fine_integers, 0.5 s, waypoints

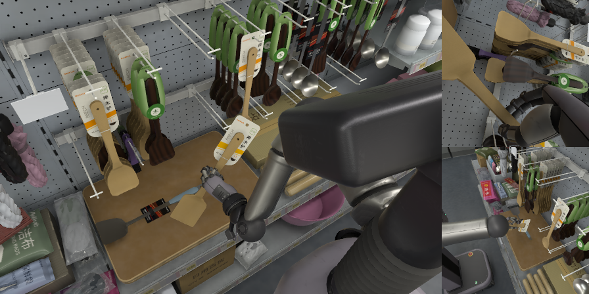R 494 -71 265, 78 -48 -40, 63 61 48, 17, tips 13 25 105, 20 54 105, 5 55 105, -8 36 47. Camera 36 216 1014, 54 -36 -76, -53 -85 2
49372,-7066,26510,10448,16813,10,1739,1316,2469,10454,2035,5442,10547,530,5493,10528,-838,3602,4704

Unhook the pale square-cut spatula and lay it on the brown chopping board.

49295,-4471,17174,16902,18840,12,263,1254,3415,10191,1991,5108,10470,501,4934,10325,-836,3606,4696
